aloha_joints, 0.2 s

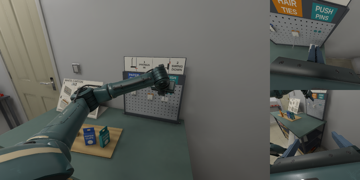R joints -4 47 32 119 -66 78 -60, 388 -293 250, 44 85 -28, 89 -38 26, 110. L joints 90 48 -74 94 45 -77 59, 650 292 302, 78 20 -60, 25 -97 0, 3. Torso joints 402. Base. Head 39 21. Camera 101 58 529, 72 59 -36, 64 -77 0
[1.575, 0.830, -1.296, 1.632, 0.792, -1.351, 1.029, 0.03, -0.070, 0.819, 0.565, 2.074, -1.147, 1.369, -1.046, 1.00, 0.402, 0.000, 0.000, 0.000, 0.688, 0.364]

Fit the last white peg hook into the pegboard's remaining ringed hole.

[1.576, 0.831, -1.296, 1.636, 0.792, -1.354, 1.031, 0.00, -0.072, 0.818, 0.568, 2.074, -1.146, 1.370, -1.047, 1.00, 0.402, 0.004, -0.005, 0.007, 0.688, 0.364]
